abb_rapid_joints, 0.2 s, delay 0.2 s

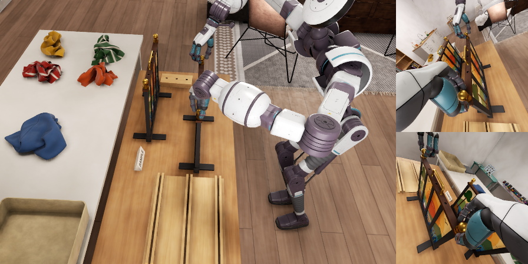R joints 145 68 -112 127 82 -56 32, 622 -220 393, -1 -1 -100, 86 50 -2, 33, tips 21 31 153, 34 85 155, 9 85 154. L joints 129 60 -96 103 118 -63 -38, 691 217 396, -1 1 -100, -24 97 1, 33, tips 21 -32 153, 34 -85 155, 9 -85 154. Torso joints 440. Base. Camera 884 1495 1453, -11 -73 -67, -99 11 4
T_ROB_R: MoveAbsJ [145.2,68.2,-111.6,126.8,82.4,-56.0,32.3], vmax, fine, tool0;
T_ROB_R: g_MoveTo 33.3;
T_ROB_R: Set_thumb [21.3,31.3,152.8];
T_ROB_R: Set_index [33.7,85.0,154.7];
T_ROB_R: Set_middle [9.3,84.9,154.4];
T_ROB_L: MoveAbsJ [128.9,59.8,-96.1,103.0,118.1,-62.9,-37.8], vmax, fine, tool0;
T_ROB_L: g_MoveTo 32.9;
T_ROB_L: Set_thumb [21.4,-31.5,153.2];
T_ROB_L: Set_index [33.6,-85.0,154.9];
T_ROB_L: Set_middle [8.9,-84.6,153.9];
Set_torso [439.9];
Set_base [0.0,0.0,0.0];

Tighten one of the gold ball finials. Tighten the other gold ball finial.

T_ROB_R: MoveAbsJ [138.9,67.3,-106.6,117.0,110.7,-54.9,-19.4], vmax, fine, tool0;
T_ROB_R: g_MoveTo 33.1;
T_ROB_R: Set_thumb [21.6,31.2,152.8];
T_ROB_R: Set_index [33.7,85.9,154.8];
T_ROB_R: Set_middle [9.3,85.0,154.4];
T_ROB_L: MoveAbsJ [135.0,63.7,-102.4,114.2,93.4,-53.7,8.8], vmax, fine, tool0;
T_ROB_L: Set_thumb [20.7,-31.2,153.2];
T_ROB_L: Set_index [33.3,-85.4,154.2];
T_ROB_L: Set_middle [8.9,-84.7,153.9];
Set_torso [441.0];
Set_base [0.0,-0.1,0.0];
